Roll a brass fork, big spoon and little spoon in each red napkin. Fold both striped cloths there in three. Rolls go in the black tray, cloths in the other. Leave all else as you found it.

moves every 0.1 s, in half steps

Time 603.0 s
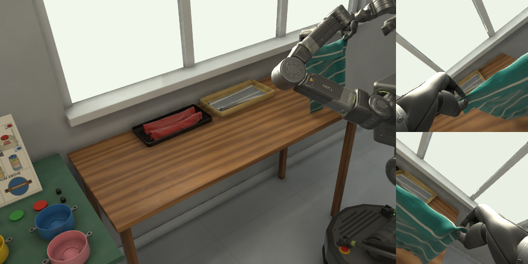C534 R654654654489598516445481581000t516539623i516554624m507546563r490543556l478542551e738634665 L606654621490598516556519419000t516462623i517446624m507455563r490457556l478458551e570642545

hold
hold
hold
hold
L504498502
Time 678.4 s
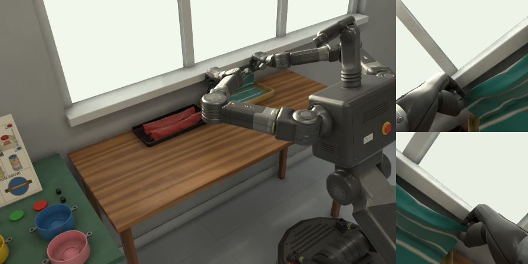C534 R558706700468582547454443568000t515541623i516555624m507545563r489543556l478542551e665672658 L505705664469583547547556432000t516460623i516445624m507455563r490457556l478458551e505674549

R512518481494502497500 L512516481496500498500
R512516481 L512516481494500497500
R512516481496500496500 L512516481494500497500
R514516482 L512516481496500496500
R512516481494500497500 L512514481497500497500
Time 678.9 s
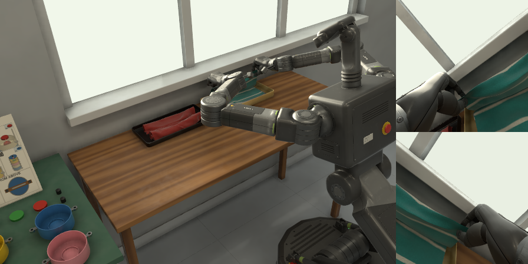C534 R561710695471585544452447570000t515541623i516555624m507545563r489543556l478542551e667673658 L508710659471585543548552430000t516460623i516445624m507455563r490457556l478458551e504676547

R512516481494500497500 L512514481496500498500
R512514481494500497500 L514514482496500498500
R514516479 L515516481494500497500
R514516482494500497500 L512516481494500497500e497498494
R514516482494500497500 L512516481494500497500
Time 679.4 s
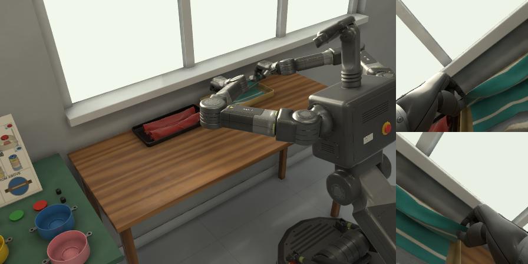C534 R564715691473588540451452573000t515541623i516555624m507545563r489543556l478542551e669675658 L511715655473587540549548428000t516460623i516445624m507455563r490457556l478458551e504677545

R514514482494500497500e503496500 L512516481494500497500
R512516481494500497500 L514516482493500495500
R512514481496500496500 L512516481494500497500
R512516481495500494500 L514516482496500496500
R511516482494500497500 L512516484496500496500
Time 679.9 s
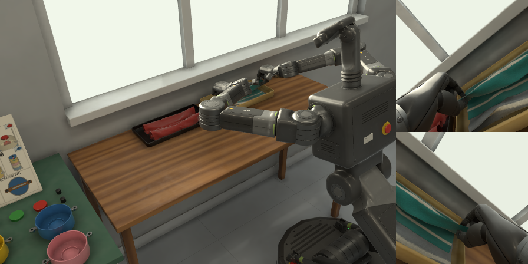C534 R567720686476590536450457575000t515541623i516555624m507545563r489543556l478542551e670675658 L514720650476590536551543426000t516460623i516445624m507455563r490457556l478458551e503678543

R511512485494500497500 L511510485496500496500
R508508488 L508508488496500498500
R508506490 L508506490
R505504493499500499500 L503502494499500499500
R503500497
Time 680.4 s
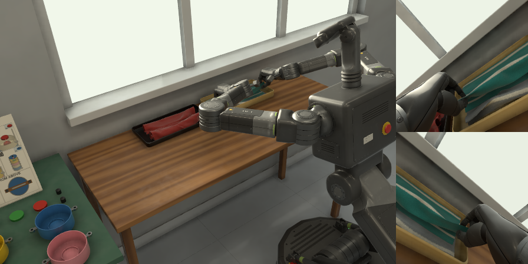C534 R569722684477591534449459576000t515541623i516555624m507545563r489543556l478542551e671676658 L516722648478591534552541425000t516460623i516445624m507455563r490457556l478458551e503679543

L500496497500500500500
hold
L501498499
hold
R500498497 L501500499
R502500496 L502500496
R505502493 L505502493
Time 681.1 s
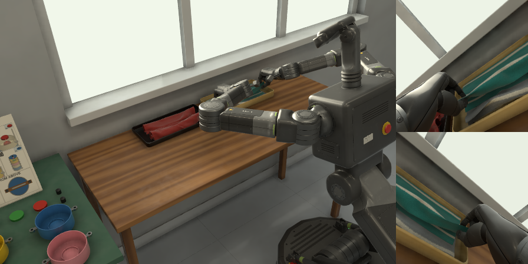C534 R569722684477591534449459576000t515541623i516555624m507545563r489543556l478542551e671676658 L516722648477591534552541425000t516460623i516445624m507455563r490457556l478458551e503679543

R506504492 L505502493
R506504492 L506504492
R503504492 L505504490
R503502492 L505506490499500501500
R503502492 L505504493
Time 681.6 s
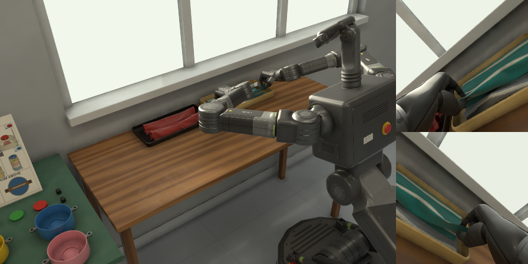C534 R570724682477591534449459576000t515541623i516555624m507545563r489543556l478542551e672677658 L517723646477591534552541425000t516460623i516445624m507455563r490457556l478458551e502680542

R505500493 L504502496
R503500494 L504500496
hold
hold
hold
Rt501509497i502490497 L500496497
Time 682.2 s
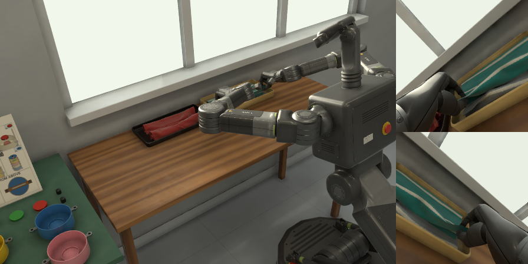C534 R570724681477591534449459576000t515541623i516555624m507545563r489543556l478542551e672677658 L517724646477591533551541424000t516460623i516445624m507455563r490457556l478458551e502680542

R501496499t501504498i501495498m500499503r500498502l501499502 Lt501491497e500492500
Rt500496500i500502500m500499504r500499503l501498506 L501494499t501495498i501504498m500500502r500501502l500501501
R503494497t500494501i499505501m500499510r500499506l501497506 L503494497t500502500i500498500m500503504r500502506l501501503
Rt499488501i498511501r500499505l500499506 L503496497t500510501i499491501m500501509r500503507l501502507
R503494497t500493501i499506501 L502494496t499509502i498493502r500501507l501501505
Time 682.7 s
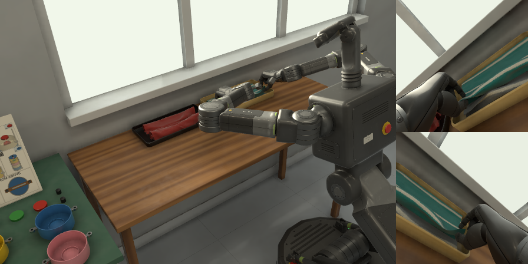C534 R570724681477591534449459576002t515534624i516560625m507544572r490541562l478539557e672677658 L517724645477591533551541424000t516463623i516443624m507457568r490460561l479460554e502679541

Rt500491500i499508500r500500502 Lt499512501i498489501m500499506
R502494496m500500501r500500502l501500501 Lr500500502l500500502
Rr500500502l501500501 L501496499t500505500i500495500r500500502
Rr500500502 Ll500500502
Lm499500501
Rr500499501
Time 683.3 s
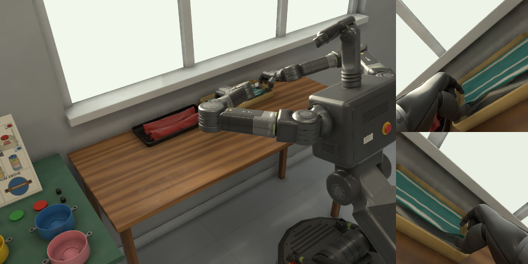C534 R571723681477591534449459576015t515526624i515568625m507544574r490541565l479539560e672677658 L518723645477591533551541424016t515475624i515432625m507456574r490460566l479460559e502679541

Rr500499501 Ll500501501
R503498500 L500498497
R504498502 L497496494
R508496503 L493496493
R512494505 L491494490
R515494505 L489494488
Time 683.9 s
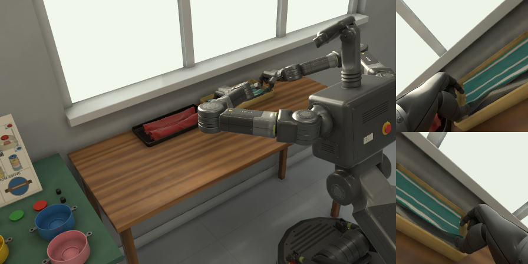C534 R571723682477591534449459576015t515525624i515568625m507544574r490540566l479539560e674677658 L517723644477591533551541424016t515475624i515432625m506456574r490460566l478461560e502679540

R518494508 L487494485
R517494507e518492500 L487494485
R518492508 L487492485
R518490505 L487490485
R518488505 L488488487
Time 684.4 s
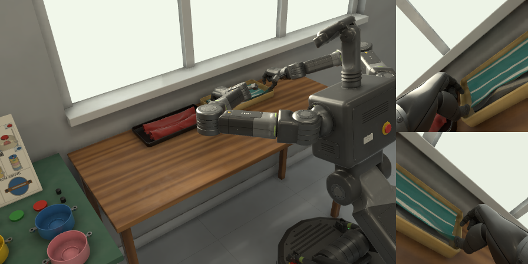C534 R576722684477591534449459576015t515525624i515568625m507544574r490540566l479539560e678675658 L513722641477591533551541424016t515475624i515432625m506456574r490460566l478461560e500678535

R514486506 L489486488
R511486506 L491484490
R508488503 L493486493
R507488502 L495490494
R506492500 L499492496
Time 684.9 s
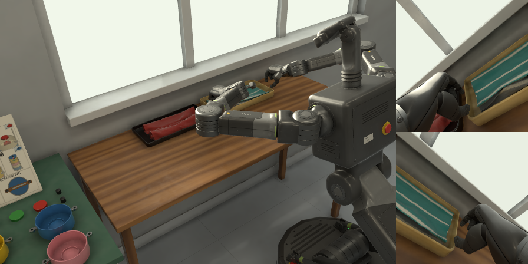C534 R578719685477591534449459576015t515525624i515568625m507544574r490540566l479539560e681674658 L510719639477591533551541424016t515475624i515432625m506456574r490460566l478461560e499677532

L500494497
hold
hold
R503490497t500498500i500502500 L502492496t501501500i500499500
R504482496t500497500i500503500 L503484494t501503500i500497500
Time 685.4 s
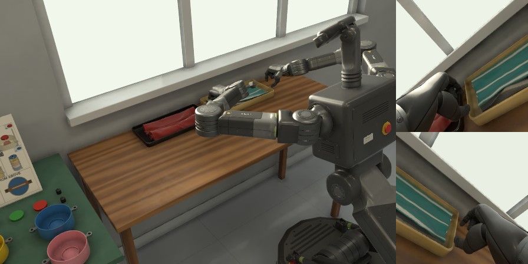C534 R579718685477591534449459576017t515525624i515569625m507544574r490540566l479539560e681674658 L510718638477591533551541424016t515475624i515431625m506456575r490460566l478461560e499677532

R505472493t500496500i500504500 L505474493t500504500i500496500
R505468490 L506466492t500502500i500498500e499480496
R506462489t500495500i500505500e507478499 L506462489t500505500i500495500e500476494
R509458489t500497500i500503500e509476498 L506458486t500502500i500498500
R512458484500498500500t500494501i500506500e510476496 L511458482t500507500i500494500
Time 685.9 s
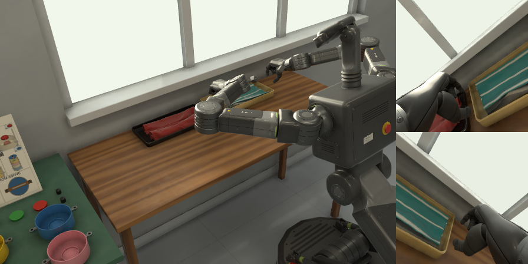C534 R580710683477591534449459576025t515519624i515575625m507544574r490540566l479539560e683670657 L512709636477591534551541424024t515480624i516426626m506456575r490460566l478461560e499672530

R512462478497498500500t500498501i500502500 L512460478499500499500t500502500i500498500
R515462475496500498500t500493500i500506500 L513466475496500498500t500507500i499493500
R517466474494500497500t500498500i500501500 L516466472494500497500t500502500i499498500
R518470473494500497500t500493500i500506500 L516470470494500497500t500507500i500494500
R519472470496500496500t500499500i500502500 L517472468496500496500t500502500i500499500
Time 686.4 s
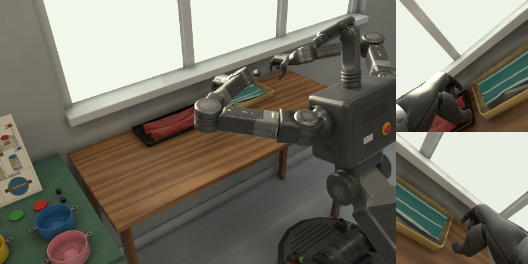C534 R584702677479593530448463577035t515512625i515581626m507544574r490540566l479539560e686665656 L515702629479593530552537423035t515488625i515419626m506456575r490460566l478461560e499668527

R520472468496500496500t500494500i500507500 L517474468494500497500t500507500i500494500
R520472468493500495500t500498500i500502500 L519472467494500497500t500502500i500498500e502480487
R520472468493500495500t500493500i500507500 L519472467493500495500t500507500i500493500e501476483
R519472467494500497500t500497500i500502500 L517474465493500495500t500502500i500497500
R520474468494500497500t500493500i500507500 L517476468494500497500t500507500i500493500
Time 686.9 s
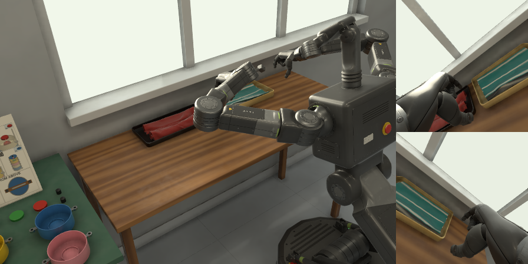C534 R589695669482595526447468578045t515506625i515588626m507544574r490540566l479539560e689661655 L519696621482595526553531421044t515494625i515413626m506456575r490460566l478461560e499664522

R519474470494500497500t500496500i500503500 L517474468494500497500t500503500i500497500
R519474470493500495500t500492500i500508500 L517472468494500497500t500508500i500492500
R519472467t500496500i500504500e505478493 L519472467496500496500t500504500i500496500
R520472468494500497500t500492500i500508500e507478493 L519474467496500496500t500508500i500492500
R520472468494500497500t500496500i500504500e507478493 L519474467493500495500t500504500i500497500
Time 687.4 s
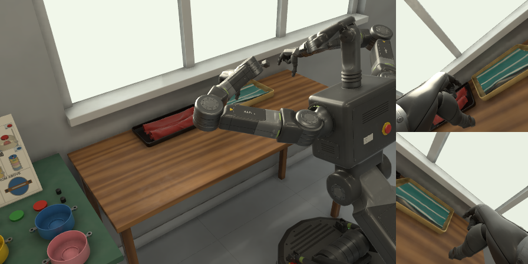C534 R594689661484596521446474580060t514496625i515599626m507544574r490540566l479539560e691657653 L524689613485596522554527420060t515504625i515402626m506456575r490460566l478461560e499661518

R521474470493500495500t500494499i500506499 L517472468493500495500t500507499i500494499
R520474468495500494500t501496499 L517472468494500497500
R520478471495500494500t501495498i501506498 L516478470494500497500t500506499i500494499
R514476474t500497499i500503499 L514478474494500497500t500502500i500499500
R511482479496500498500t500497499i500504499 L511482479t500503499i500497499
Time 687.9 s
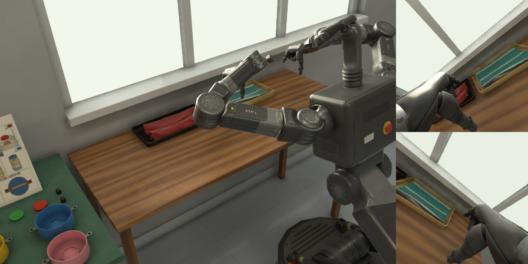C534 R598684655488598518445478581068t515490623i515602625m507544574r490540566l479539560e692653652 L527684607488598518555522419069t515511624i515397625m506456575r490460566l478461560e500657515

R509486483 L509486483
L506492489499500499500
Rt500499500
R501498499
hold
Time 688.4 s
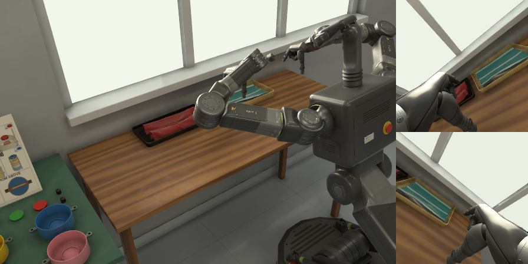C534 R599683653488598516445480581072t515487623i515606624m507544574r490540566l479539560e693652652 L528683605489598517555520419072t515512623i515394624m506456575r490460566l478461560e500656514

hold
hold
hold
hold
hold
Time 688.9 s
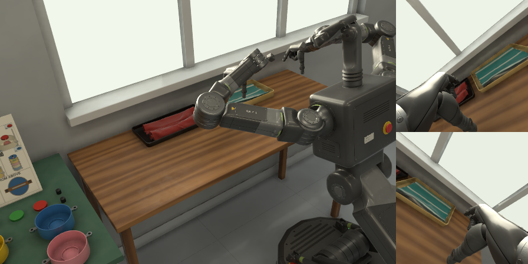C534 R599683653488598516445480581072t515488623i515606624m507544574r490540566l479539560e693652652 L528683605489598517555520419072t515512623i515394624m506456575r490460566l478461560e500656514

hold
hold
hold
hold
hold
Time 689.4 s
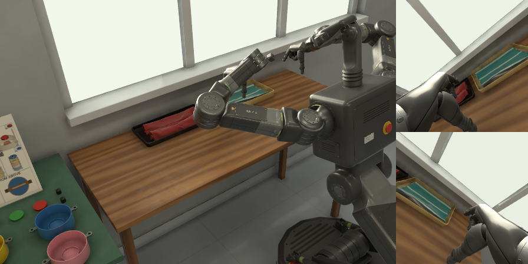C534 R599683653488598516445480581072t515488623i515606624m507544574r490540566l479539560e693652652 L528683605489598517555520419072t515512623i515394624m506456575r490460566l478461560e500656514

done
